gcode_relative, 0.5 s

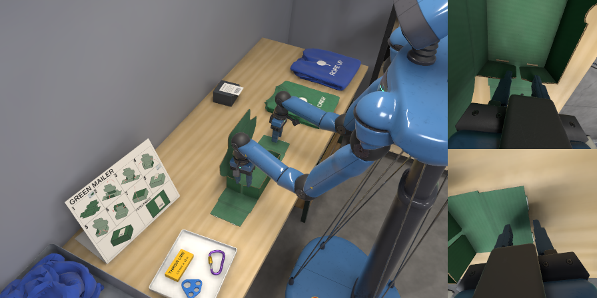R 521 -289 809, 1 9 -100, 0 -100 -9, 42. L 518 97 864, -10 0 -99, -99 0 10, 41. Base. Camera 38 1212 2230, 33 -64 -70, -89 -46 1

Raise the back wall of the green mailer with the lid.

T2 G91 G1 X-1.0 Y0.3 Z-0.3 A0.2 B2.4 C-0.1 S43.0
